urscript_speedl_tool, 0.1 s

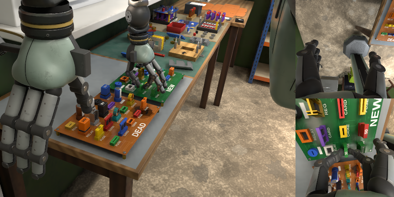R 12 441 845, 11 99 -5, 91 -12 -39, 7, tips 0 -11 143, 23 78 145, 0 13 147, -23 87 141. L -111 255 327, 0 100 0, 36 0 93, 126, tips 0 76 145, 23 -74 147, 0 -74 147, -23 -74 147. Base. Camera 471, 4 51 86, 100 -8 0

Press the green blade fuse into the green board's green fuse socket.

speedl(in_tool([-0.029, 0.011, -0.087, 0.00, 0.00, 0.00]), a=5) # right
rq_move(219) # right
set_thumb([0.000, 0.000, 0.000]) # right
set_index([0.000, 0.053, -0.032]) # right
set_middle([0.000, 0.000, 0.000]) # right
set_ring([0.000, 0.038, -0.034]) # right
speedl(in_tool([0.000, 0.000, 0.000, 0.00, 0.00, 0.00]), a=5) # left
rq_move(0) # left
set_thumb([0.000, 0.000, 0.000]) # left
set_index([0.000, 0.000, 0.000]) # left
set_middle([0.000, 0.000, 0.000]) # left
set_ring([0.000, 0.000, 0.000]) # left
set_base([0.000, 0.000, 0.00])
